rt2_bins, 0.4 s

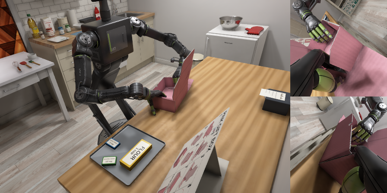R 483 -110 856, 32 21 -92, -20 97 15, 96, tips 8 -23 118, 28 126 113, 5 62 126, -12 64 122, -29 63 108. L 479 130 861, 30 -14 -94, 7 99 -13, 0, tips 14 -42 123, 24 -54 126, 4 -53 124, -13 -52 123, -28 -53 110. Base. Camera 1023 -828 1519, -56 62 -55, 78 63 -7

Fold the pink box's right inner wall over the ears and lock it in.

0 128 128 128 128 128 128 0 128 128 128 128 128 128 127 122 125 127 122 126 129 123 127 128 128 128 128 128 128 255 128 128 128 128 128 128 128 128 128 128 128 128 128 128 128 128 128 128
